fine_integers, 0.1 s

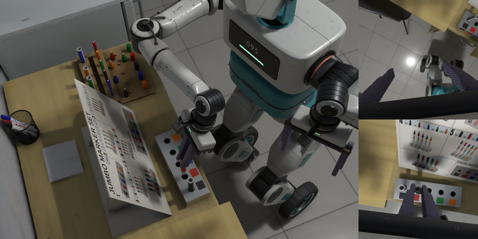R 457 57 147, 34 -9 -94, -25 -97 0, 17. L 249 330 306, 0 0 -100, 33 -94 0, 128. Base. Camera 820 625 1398, -30 -46 -84, -79 61 -6
45714,5714,14665,30226,-3754,5400,1671,24872,33019,30576,30936,5274,33,12800,0,0,0

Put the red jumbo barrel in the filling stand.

45586,5660,13300,30237,-3767,5520,0,24872,33024,30572,30936,5274,33,12800,-3,7,1
